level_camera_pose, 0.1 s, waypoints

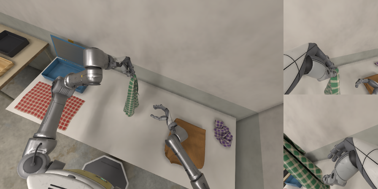R 206 877 344, -88 34 33, 32 -7 94, 49, tips 13 18 135, 25 84 136, 6 83 135, -11 84 132. L 27 589 432, 53 82 -21, -36 0 -93, 0, tips 17 -44 135, 24 -56 136, 6 -53 135, -11 -51 132. Base. Camera 1982, 12 87 47, 99 -14 0
R552719336412534533532493594049t500500500i500500500m500500500r500500500 L507647358553582479464500407000t500500500i500500500m500500500r500500500 B500500500

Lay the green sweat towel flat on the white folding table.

R550723336411531534536500593049 L507647358554582479464500407000t503476490i497514494m500506497
